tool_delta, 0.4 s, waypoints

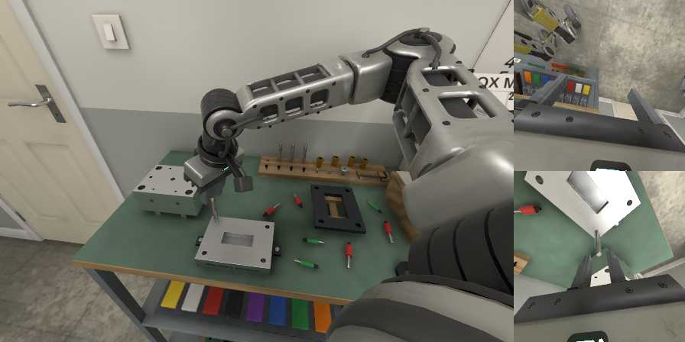R -102 319 347, -24 95 19, -62 0 -79, 27. L -388 218 -25, 0 100 0, -99 0 11, 110. Base. Head -40 36. Camera 441, 0 59 81, 100 0 0

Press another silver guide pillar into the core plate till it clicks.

R485448472513500541503 L500500500 B500500500
